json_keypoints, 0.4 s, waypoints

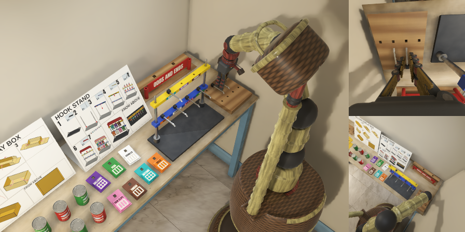R 571 -105 83, 11 2 -99, -23 97 -1, 14. Base. Camera -422 840 1481, 52 -35 -78, -54 -84 1
{"arm": {"points": [558.0, -107.7, 202.1, 575.1, -121.9, 83.0, 567.2, -88.8, 82.8]}, "base": [0.0, 0.0, 0.000]}

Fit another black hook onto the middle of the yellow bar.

{"arm": {"points": [568.4, -106.4, 167.6, 585.2, -120.4, 48.4, 577.0, -87.4, 48.2]}, "base": [-0.2, 0.1, 0.000]}
